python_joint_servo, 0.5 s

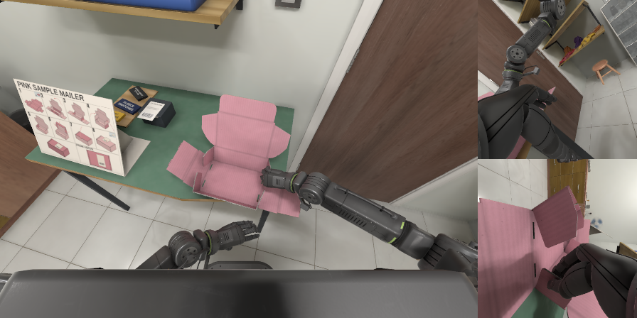R joints 15 48 -53 111 39 -26 -56, 451 -110 831, 70 4 -71, -5 100 1, 0, tips 13 33 104, 18 44 105, 7 42 105, -11 41 102, -23 39 92. L joints -21 29 -39 121 -135 35 135, 234 -13 796, 12 -35 -93, -31 87 -38, 81, tips 13 14 101, 18 -90 104, 3 -93 103, -11 -93 100, -24 -91 84. Torso joints 780. Base. Head 0 56. Camera 122 0 1438, 56 0 -83, 0 -100 0
right.servo_j([0.268, 0.837, -0.921, 1.942, 0.686, -0.446, -0.986])
right.gripper.move(0.000)
right.move_thumb(0.013, 0.033, 0.104)
right.move_index(0.018, 0.044, 0.105)
right.move_middle(0.007, 0.042, 0.105)
right.move_ring(-0.011, 0.041, 0.102)
right.move_little(-0.023, 0.039, 0.092)
left.servo_j([-0.372, 0.508, -0.677, 2.103, -2.354, 0.612, 2.350])
left.gripper.move(0.081)
left.move_thumb(0.013, 0.014, 0.101)
left.move_index(0.018, -0.090, 0.104)
left.move_middle(0.003, -0.093, 0.103)
left.move_ring(-0.011, -0.093, 0.100)
left.move_little(-0.024, -0.091, 0.084)
torso.move(0.780)
base.move(0.000, 0.000, 0.000)
head.move(0.001, 0.980)

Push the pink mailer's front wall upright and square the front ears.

right.servo_j([0.269, 0.838, -0.921, 1.943, 0.688, -0.447, -0.985])
right.move_thumb(0.013, 0.057, 0.092)
right.move_index(0.017, 0.033, 0.100)
right.move_middle(0.005, 0.033, 0.101)
right.move_ring(-0.010, 0.038, 0.101)
left.servo_j([-0.288, 0.567, -0.654, 2.065, -2.210, 0.610, 2.311])
left.gripper.move(0.080)
left.move_thumb(0.013, 0.014, 0.102)
left.move_index(0.018, -0.092, 0.103)
left.move_middle(0.003, -0.094, 0.104)
